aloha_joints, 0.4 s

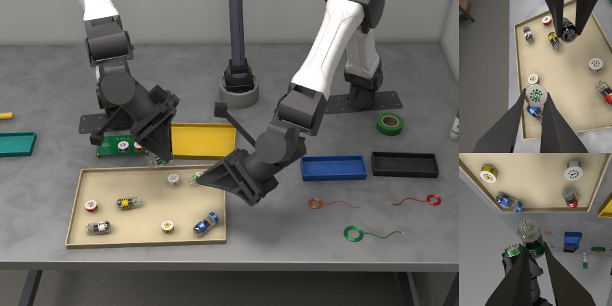R joints 11 -20 126 45 54 -67, 322 -180 131, 28 65 -71, -96 13 -26, 21. L joints 36 26 98 15 53 107, 384 -108 121, 6 -79 -60, -82 31 -49, 24. Camera 1167 -111 955, -71 5 -70, 9 100 -2
[0.635, 0.457, 1.716, 0.257, 0.924, 1.870, 0.32, 0.200, -0.357, 2.195, 0.791, 0.951, -1.175, 0.27]

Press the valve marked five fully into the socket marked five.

[0.740, 0.571, 1.673, 0.017, 0.864, 1.856, 0.18, -0.034, -0.633, 2.345, 0.778, 0.579, -1.393, 0.14]
